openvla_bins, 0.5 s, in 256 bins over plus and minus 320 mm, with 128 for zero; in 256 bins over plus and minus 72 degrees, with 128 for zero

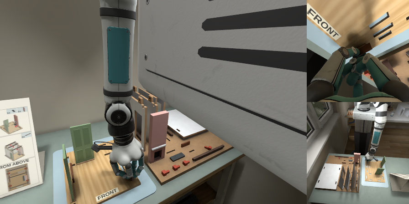R -80 250 526, 7 90 43, 85 -28 45, 5, tips 0 -7 146, -20 7 92, 6 10 147, -7 10 148, 14 4 119. Base. Camera 469, 5 -93 -36

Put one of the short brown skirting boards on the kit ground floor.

128 131 129 128 128 128 0 128 128 128 128 128 128 128 128 128 128 128 128 128 128 128 128 128 128
